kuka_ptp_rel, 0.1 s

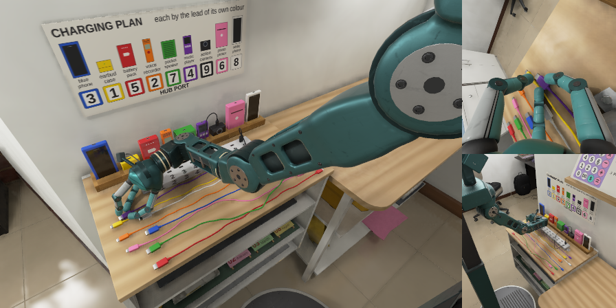R joints -11 31 45 85 -86 76, 496 296 20, -9 69 -72, 10 -71 -70, 21, tips 0 -20 152, 17 10 153, -14 8 151. Torso joints 692. Base. Camera 10 283 592, 61 -42 -67, -55 -83 1

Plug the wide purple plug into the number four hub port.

PTP_REL {A1 -0.03, A2 -0.03, A3 0.45, A4 -0.02, A5 -0.01, A6 0.42}
GRIP(27.2)
